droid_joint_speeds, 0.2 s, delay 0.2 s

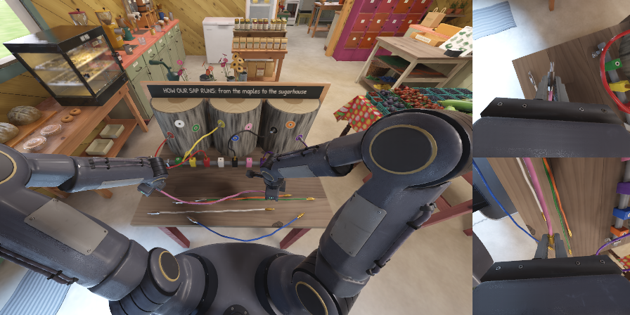R joints -30 26 -12 125 -39 41 155, 361 -152 158, 9 -17 -98, 96 -23 13, 12. L joints 32 21 27 127 -86 52 123, 393 367 163, 22 45 -87, 91 -42 0, 13. Torso joints 563. Base. Head 0 50. Camera 50 6 773, 64 0 -77, 0 -100 0

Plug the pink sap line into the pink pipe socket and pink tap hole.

[-0.03, 0.01, 0.01, -0.02, 0.01, 0.02, 0.02, 1.00, 0.03, 0.00, -0.01, -0.01, -0.01, -0.03, -0.02, 1.00, 0.000, 0.000, -0.267, 0.00, 0.00, 0.00]
